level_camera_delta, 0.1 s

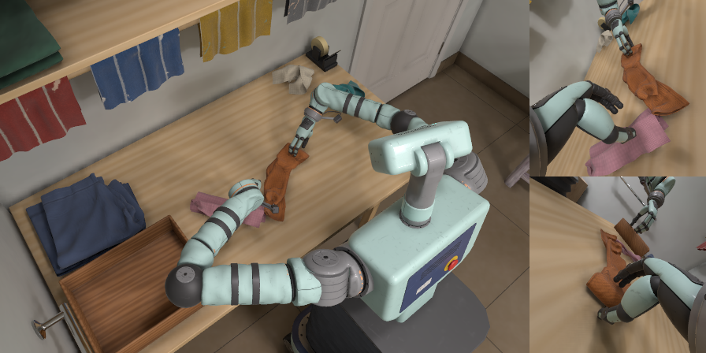R 139 1231 949, -18 96 -23, -59 -29 -75, 50, tips 12 8 104, 18 71 106, 4 71 105. L -12 1145 689, 0 100 0, -9 0 -100, 37, tips 13 -14 104, 18 -64 105, 3 -64 105. Base. Camera 2052, 1 83 56, 100 -2 0

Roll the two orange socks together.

R499502500501501499494t500505500i500495500m500495500 L500500500t500500500i500500500m500500500
